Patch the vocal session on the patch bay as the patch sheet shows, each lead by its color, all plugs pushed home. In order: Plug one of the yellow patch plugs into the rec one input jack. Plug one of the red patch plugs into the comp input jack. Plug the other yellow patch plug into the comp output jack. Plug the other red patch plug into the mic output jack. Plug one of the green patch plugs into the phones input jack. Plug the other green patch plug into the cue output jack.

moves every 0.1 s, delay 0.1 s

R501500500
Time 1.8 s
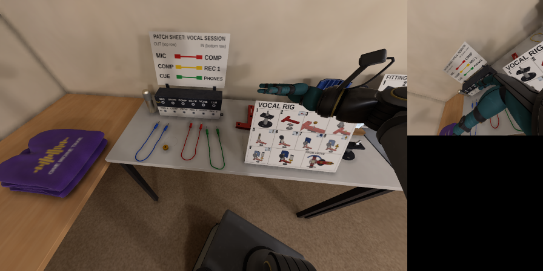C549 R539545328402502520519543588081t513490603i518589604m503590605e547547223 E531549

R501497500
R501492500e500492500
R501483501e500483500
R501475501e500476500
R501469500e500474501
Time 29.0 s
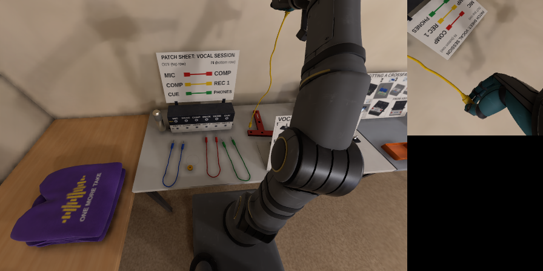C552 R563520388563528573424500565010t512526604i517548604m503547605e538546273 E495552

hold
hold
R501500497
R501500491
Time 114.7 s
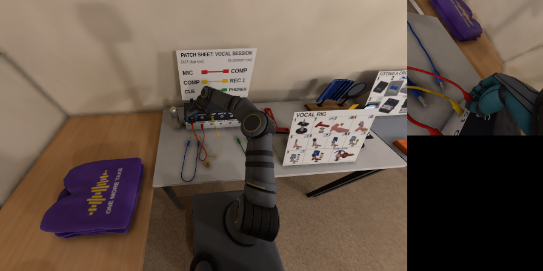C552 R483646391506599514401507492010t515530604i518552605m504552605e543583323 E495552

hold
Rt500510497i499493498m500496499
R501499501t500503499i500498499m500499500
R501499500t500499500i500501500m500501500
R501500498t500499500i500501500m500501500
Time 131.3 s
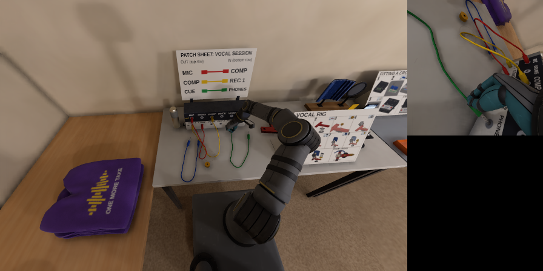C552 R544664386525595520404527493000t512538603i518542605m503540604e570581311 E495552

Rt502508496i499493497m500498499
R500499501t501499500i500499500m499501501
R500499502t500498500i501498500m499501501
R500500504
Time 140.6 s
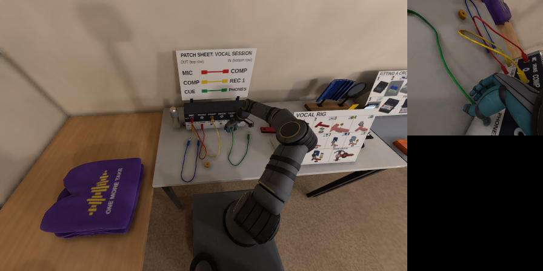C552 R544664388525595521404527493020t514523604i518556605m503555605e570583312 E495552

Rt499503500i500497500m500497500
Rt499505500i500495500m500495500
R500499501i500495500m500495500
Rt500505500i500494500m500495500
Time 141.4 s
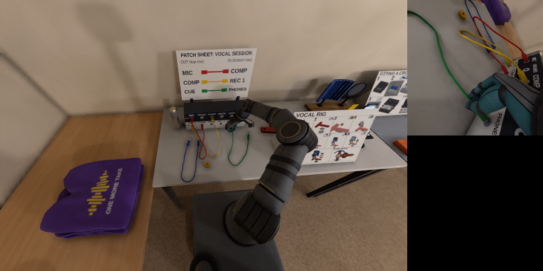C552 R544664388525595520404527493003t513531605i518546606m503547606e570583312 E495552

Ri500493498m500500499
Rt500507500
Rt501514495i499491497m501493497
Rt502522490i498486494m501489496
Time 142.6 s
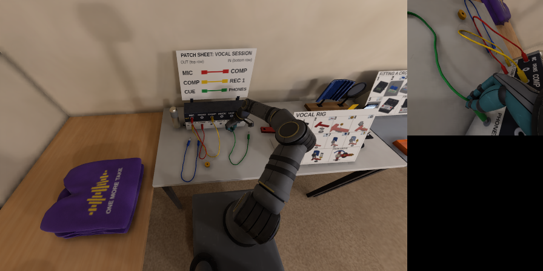C552 R544664389525595520404526493000t513532605i518541605m505544606e570584313 E495552

R500500513t505538477i496475485m500485491
Rt506541473i496473483m500484490
Rt506541474
Rt506540474
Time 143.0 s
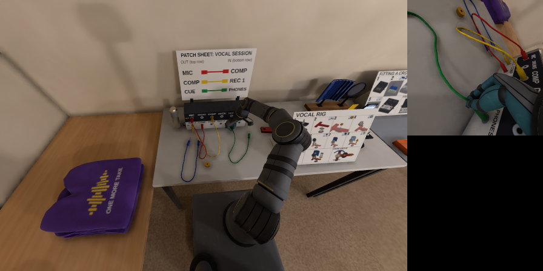C552 R544665391525595520404526492000t513533605i518541605m503543606e568586315 E495552

R500499504
hold
Rt506539475i496474484m502485491
Rt504529484i498483491m501492495
R500499505t501506496i499504499m500506498
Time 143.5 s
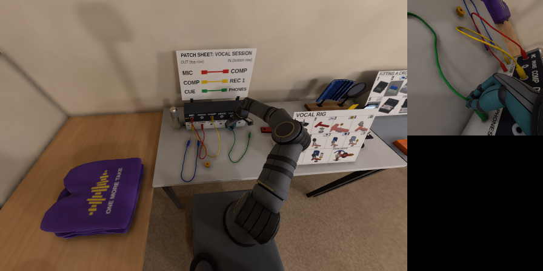C552 R544665392525595520404527492000t513533605i518541605m503543606e568586315 E495552

R500499506t500488500i499512500m500512500
R500499506t500484500i500518500m501515499
Rt498481501i500518500m501514500
Rt499491500i500509500m501508499
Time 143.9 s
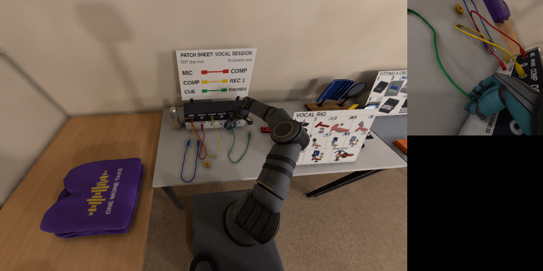C552 R544665393525595520404527493014t513526604i517552605m503553605e568586315 E495552

R500500498t500498500i500502500m500502500
R500500497
R500500496
R500499496t500501500
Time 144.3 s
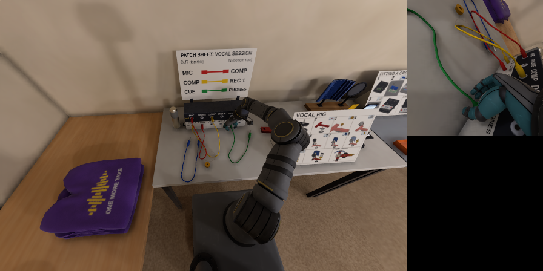C552 R544665392525595520404527493030t513518604i517560605m503560605e568586315 E495552

R500498496
R500497496
R499491496
R500485495
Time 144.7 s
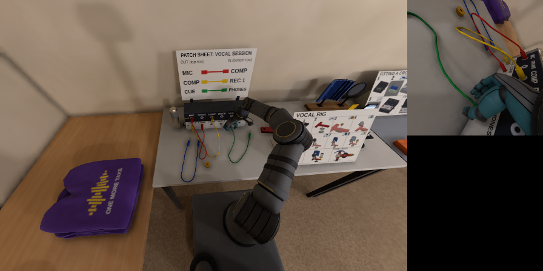C552 R544664391525595520404527493029t513519604i517560605m503560605e568585314 E495552

R507478494501503502500
R518475492502507505500
R535479490503513507500
R550486489503517508500
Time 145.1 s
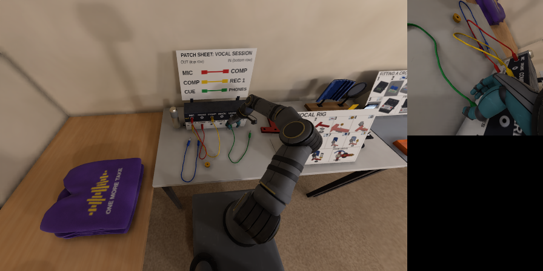C552 R547656388523595521403523498029t513519604i517560605m503560605e571580310 E495552

R559499490500521506500e525502477
R558508491496521503500t500502500i500498500m500498500e519507486
R546518494493517500500t500509498i500494499m500497499
R532523496493512499500t500502500i500498500m500498500
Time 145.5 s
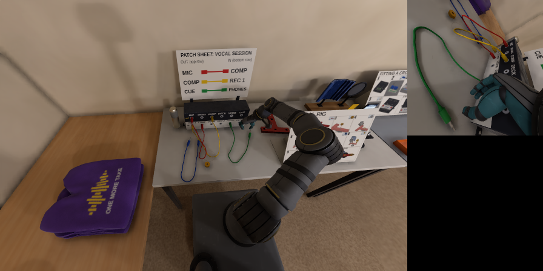C552 R567656385521597515404517522027t513520604i517559605m503559605e579579302 E495552

R517523498495507499500t501509498i500494499m500497499
R507518499t500497501i500501501m500500501
R501510500
hold
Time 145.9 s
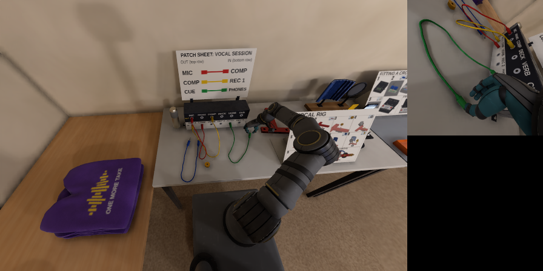C552 R573664383522597507406519529019t513525604i517555605m503557605e580584303 E495552

hold
hold
R500504500500501499500
R500509501
R500515501500502500500
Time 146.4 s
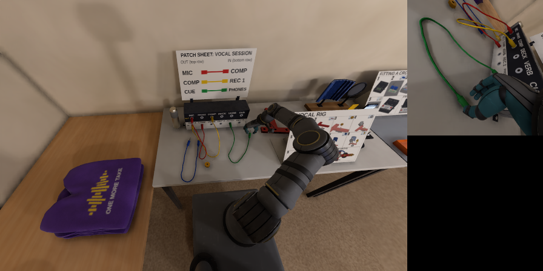C552 R573665383523597507406520529024t513521604i517557606m503558606e580584303 E495552

R500517501500502500500
R500516500
R500513500
hold
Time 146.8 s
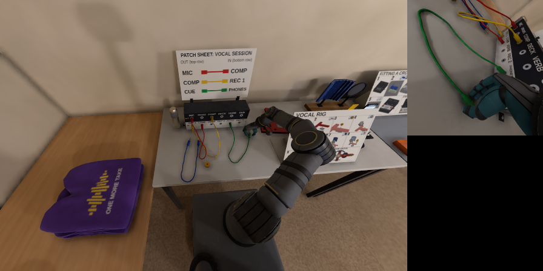C552 R573670384523597507407520531024t513521604i517557606m503558606e581587305 E495552

R501506500i500502500
Rt500505500i501496500m500494500
R502505500
Rt500505500m500494500
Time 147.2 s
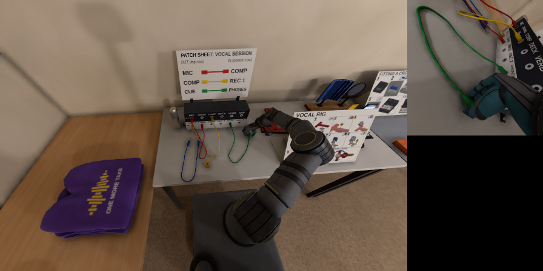C552 R573671384523597507407520532021t513522605i517555605m503557606e581587305 E495552

Rt500505500i500497501m500495500
Rt500504499i499500500m500498499
Rt501509497i500496498m500498498
Rt501515495i500493497m501496498
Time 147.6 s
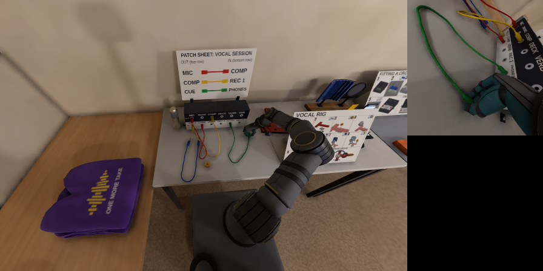C552 R573671384523597507407520532012t513526605i518550605m503550606e581587305 E495552

Ri500492497m501496498
R501501500t501514495m500495498
R501496499i499492497
R501487499
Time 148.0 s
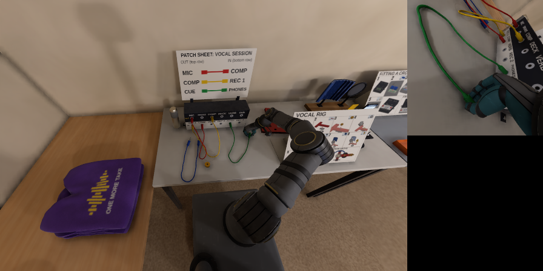C552 R573671384523597507407520532010t513528604i518550604m504550605e581587305 E495552

R501476500i500491497
R500472500
R500477500
R500485500t501511497i499493498m501496499
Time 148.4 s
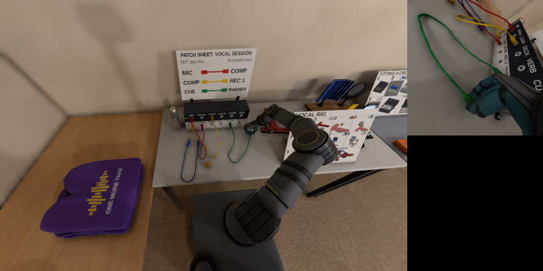C552 R573666384523597507407520532009t513528604i518550604m503550605e580584303 E495552

R500492501t501509497i499494498m501497499
hold
hold
hold
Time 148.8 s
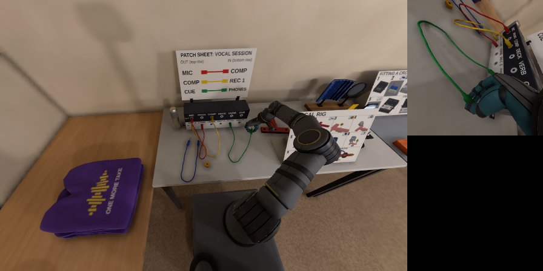C552 R574661384524597507407520531010t513528604i518550605m504551605e579582303 E495552

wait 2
R497494499501497500500
R493486498502494500500
R486473496502488499500
R480463494502484497500
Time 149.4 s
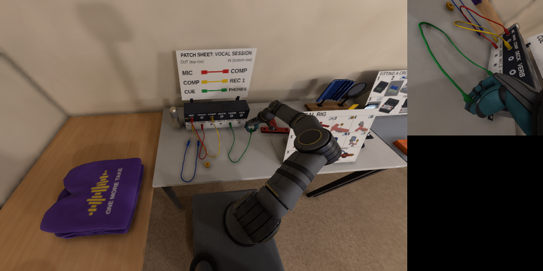C552 R573659384523597509406520529010t513528604i518550604m504551605e579581302 E495552

R473459495499479494500
R471462497496478492500
R474477505494481492500t501511496i500492497m500496498
R481492513495486493500t501513496i500491497m500495498
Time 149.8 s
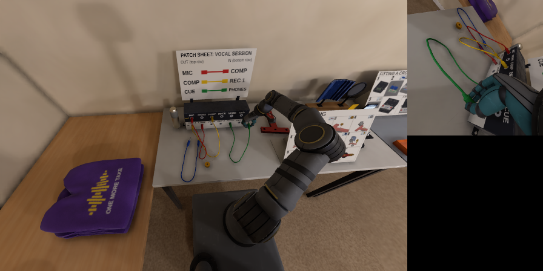C552 R564646382527595514404526506010t513528604i518550604m504550605e575574302 E495552

R488505519497492495500t501509497i500494498m500497499
R494510520
R498509516t501510497i499494498
R499505511t501509497
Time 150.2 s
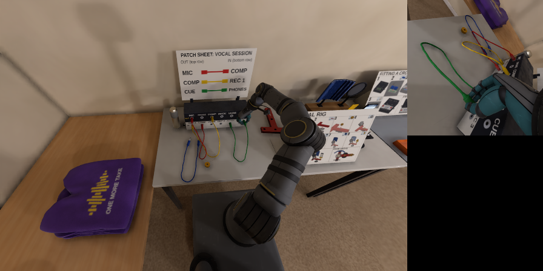C552 R559645387531594513406532493010t513528604i518550604m504550605e569578309 E495552

hold
R500500502
hold
hold
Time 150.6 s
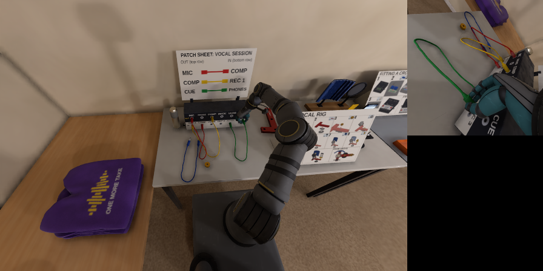C552 R559647390531594513406533493010t513528604i518550605m504550605e568581312 E495552

hold
R500499502
R501498504
R501499506
R500499507
R499500508
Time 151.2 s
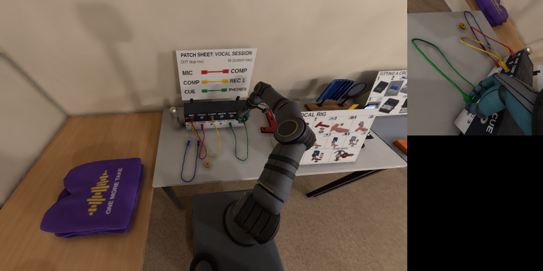C552 R559646391531594513406533493010t513528604i518550604m504550605e568582313 E495552

R499499507
hold
R500500502
hold
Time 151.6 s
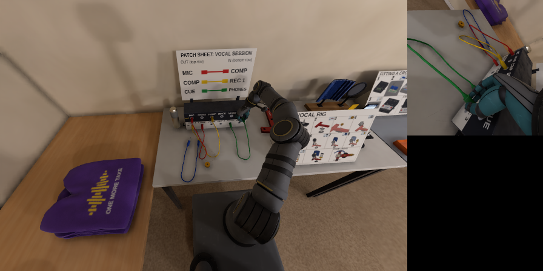C552 R559646394531594513406533493010t513528604i518550604m504550605e566584315 E495552

hold
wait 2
R500499504t501511497i500492498
R500499507t502514495i500491496m500495498
R499500509i499490496
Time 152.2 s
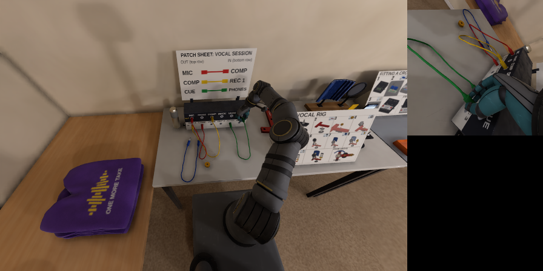C552 R559646394531594514406533493010t513528604i518550605m504550605e566584316 E495552

R499500510t501516495i499489496m500494498
R500500508500501500500t501518493i499488495
Rt501520492i499486494m500493497
R500500502t501521492i499485494
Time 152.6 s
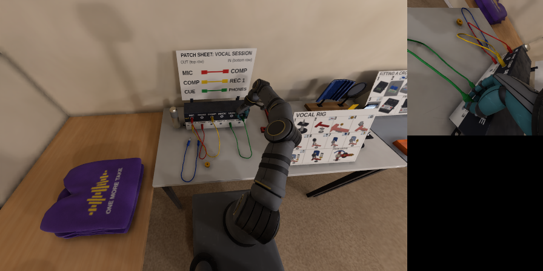C552 R559646397531594513406532493009t514528604i518550605m504550605e563588318 E495552

R500500502500500500500
Ri498486494
hold
Rt500516494i498489496m500495498
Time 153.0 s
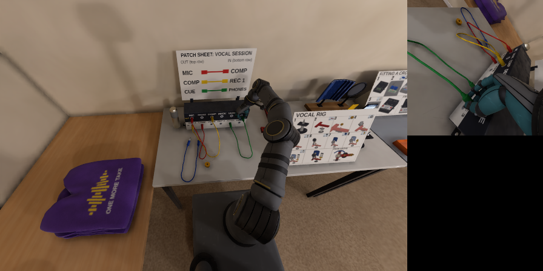C552 R559646397531594513406532493008t515529604i520549605m504550605e563588319 E495552

R500500501t500505499i500496499m500498500
Rt500499500i502500500m500501500
R501501500t500499500i501501500m500501500
R501501498t500499500i501502500m500502500
R502502491502499500500t500498500i501502500m500503500
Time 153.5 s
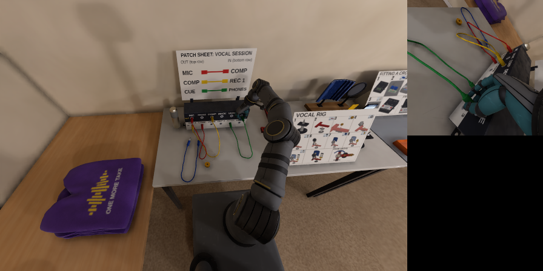C552 R559646397532594513406533493012t515527604i520551605m503551605e563588319 E495552

R502503483504498501500t500496500i501503500m500504500
R503503477505498501500t500496499
R503503477505498501500t499498500i499502500
R502502484504499501500m500501500e514487481
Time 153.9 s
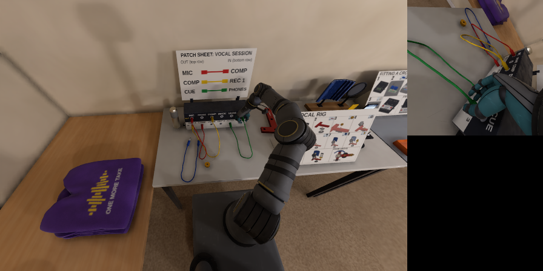C552 R559647392531593518406532493019t515523604i521554605m503555605e568582313 E495552

Ri498501500
Rt499500500i498501500
Rt499503500i498498500m500497500
Rt499505500i499496500m500495500
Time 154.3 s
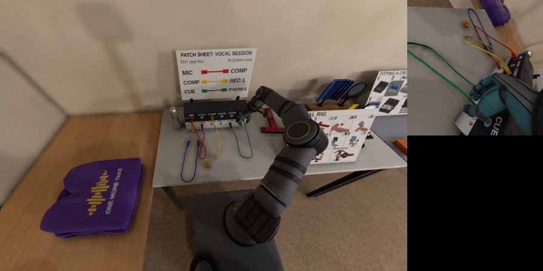C552 R560648389530593521405532493020t514523604i518555605m503556605e572578308 E495552

Ri500496500m500495500
Rt500505500i500495500m500494500
Rt500504500i500495500m500494500
Rt500504500i500495500m500494500
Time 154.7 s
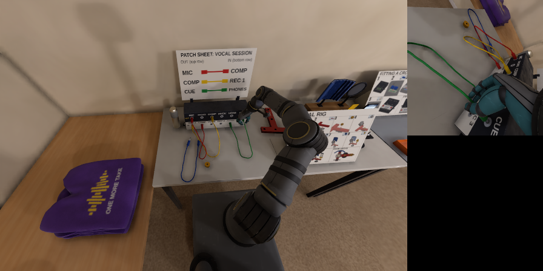C552 R560648389530593520405532493009t513528605i518550605m503549606e572578308 E495552

Rt500504500i500495500m500494500
Rt500505500i500495500m500496500
Rt500505500i500495500m500499499
Rt500506500i500494499
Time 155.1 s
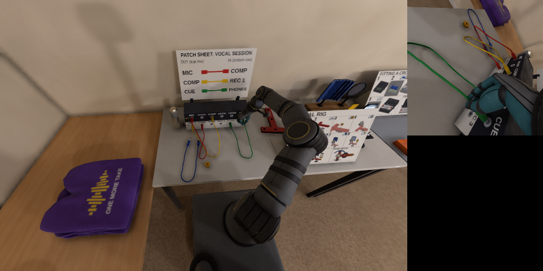C552 R560648389530593520405532493002t513531605i518545606m503545607e572578308 E495552

Rt500508499i500493498
R500500501t500510497i499493498m500495498
Rt501520491i498486494m501490496
Rt502524490i498484493m501489496
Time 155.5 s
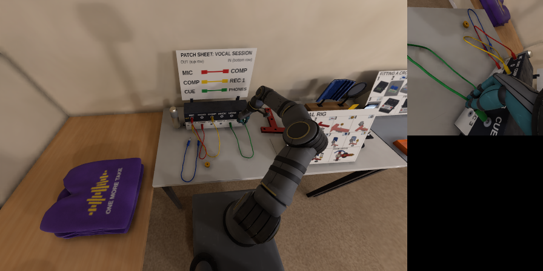C552 R560648389530593520405532493000t513532606i518544606m503546606e571578308 E495552

Rt503526488i498484492m501489495
R501500503t504527488i500484492
R501500505t504529485i499481490m500488494
R500500507t504531483i497479489m500487493
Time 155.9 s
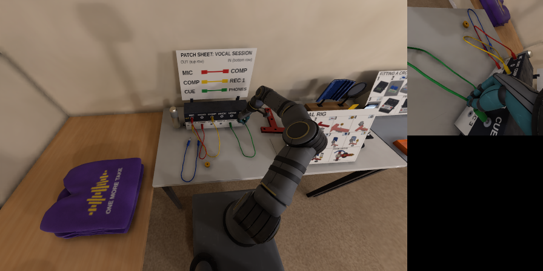C552 R560648389530593520405532493000t511536604i518541605m504544606e571578308 E495552

R500500509t507534479i497478487m499486492
R500501512t508537476i496476485m498485491
R500501513t508539474i496475484
R500501513m500484490
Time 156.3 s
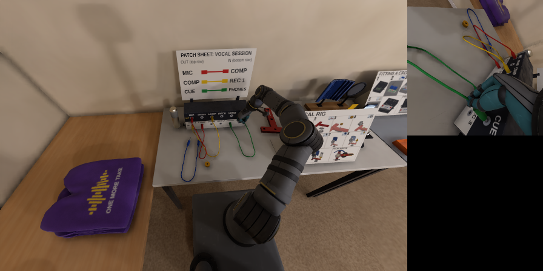C552 R559648391530593520405532493000t511536604i518540605m504544606e571580311 E495552

R500501509
hold
hold
hold
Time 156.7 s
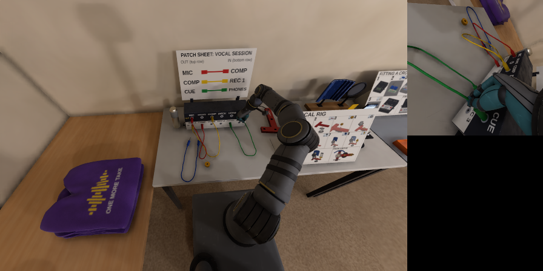C552 R559648393530593520405532493000t511536604i518540605m503544606e570581312 E495552

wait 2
R500500504
R500500505
R500500506
R500500507
hold
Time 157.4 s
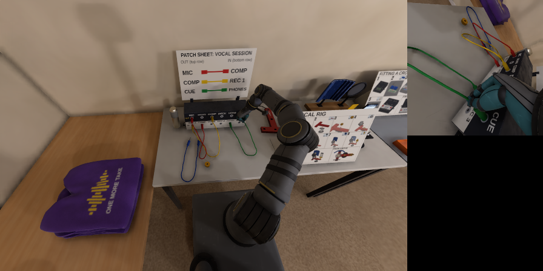C552 R559648393530593520405532493000t511536604i518540605m503544606e570582312 E495552

Rt507538475
R500500505t505527485i498485491m501491494
R500500504t503503496i500504499m500505498
R500500502t502485500i500518501m500514499
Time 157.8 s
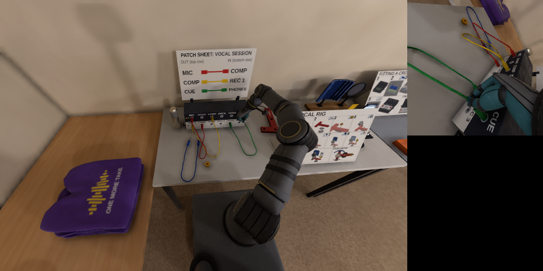C552 R559648393530593520406532493000t511536604i518541605m504545606e569582313 E495552

R500499501t502481501i500520501m500514500
R499499498t502480501i499520500m500512500
R500498496t500491500i499507499m500505500
R499495496t500498500i500501500
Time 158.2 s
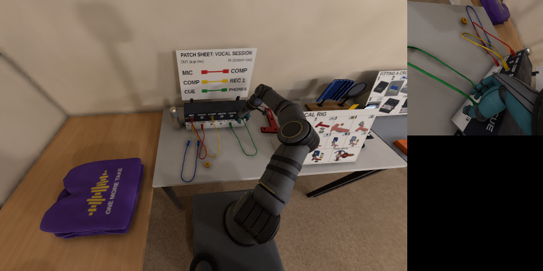C552 R560648393530593520405532493030t513518604i518561605m504560605e570581311 E495552

R498490496t500502500
R498482493
R499475488t500497500i500503500m500503500
R501470480501500502500t500491500i500509500m500509500
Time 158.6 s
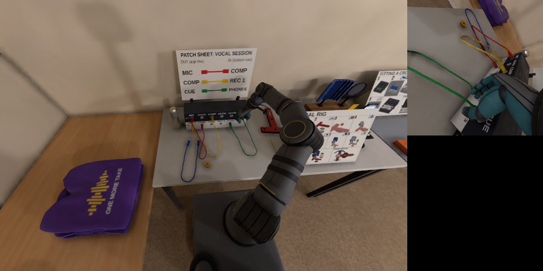C552 R559644391530593521405532493029t513519604i518560605m504560605e570579309 E495552

R503468472502499504500t500486500i500514500m500514500
R509469463504499506500t500483500i500516500m500517500
R514471459505499508500t500482500i500517500m500518500
R521474460506500510500t500483499i500513500m500516500
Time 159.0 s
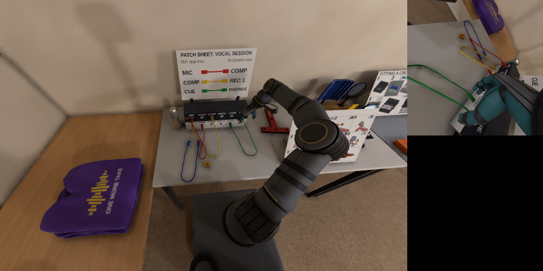C552 R560632380525594524404528494061t513503605i518577606m503576605e572569299 E495552

R526478466506500511500i500509499e518491456
R525484476506499510500i500504499e517499467
R520489484504499508500
R511494492
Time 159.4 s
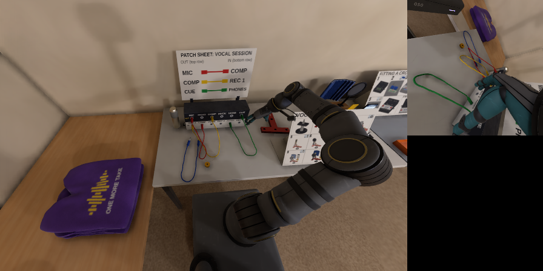C552 R568625369514594532401516495081t513490603i518588605m503589605e577564283 E495552

R505498497501500502500
hold
hold
hold
